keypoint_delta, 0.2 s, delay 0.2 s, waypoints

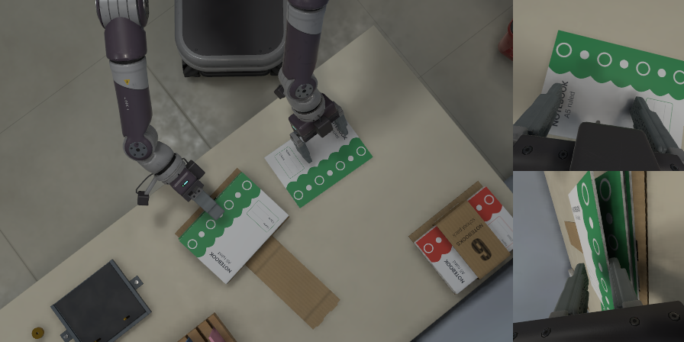R -91 1315 59, 65 46 -60, -34 89 32, 30. L 158 1341 213, 33 84 -43, -79 0 -61, 94. Base. Camera 1362, 0 99 11, 100 0 0

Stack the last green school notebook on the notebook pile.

R495492503496518504492514508 L454505563492511514492509514 B500500500
